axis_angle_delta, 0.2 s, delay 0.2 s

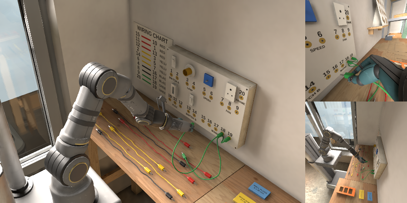R 576 4 169, 76 20 -62, 26 -97 0, 1, tips 14 28 106, 14 47 106, 6 38 53. Base. Camera -183 -690 993, 52 64 -57, 77 -63 0

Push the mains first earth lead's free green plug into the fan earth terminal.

position: 1.1 -8.4 7.2; rotation: 0.00 -0.01 -1.00 9.7; gripper: 0.0; thumb: 0.1 2.5 -1.0; index: 0.4 -2.2 -1.1; middle: 0.0 0.0 0.0
